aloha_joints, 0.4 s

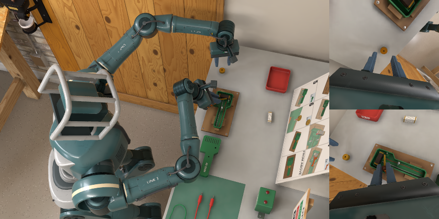R joints 88 -6 -82 80 -132 89 75, 527 138 53, 63 9 -77, 15 -99 0, 12. L joints 115 31 -123 57 -61 88 106, 587 295 68, -2 -1 -100, -100 6 2, 40. Torso joints 253. Base. Camera 312 -677 1532, 0 48 -88, 98 -15 -8
[2.008, 0.549, -2.141, 1.001, -1.068, 1.531, 1.842, 0.37, 1.538, -0.107, -1.425, 1.403, -2.305, 1.547, 1.313, 0.11, 0.253, 0.000, 0.000, 0.000]

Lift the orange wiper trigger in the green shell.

[2.009, 0.549, -2.141, 1.001, -1.068, 1.530, 1.843, 0.37, 1.537, -0.105, -1.425, 1.405, -2.306, 1.546, 1.313, 0.23, 0.253, 0.000, 0.000, 0.000]
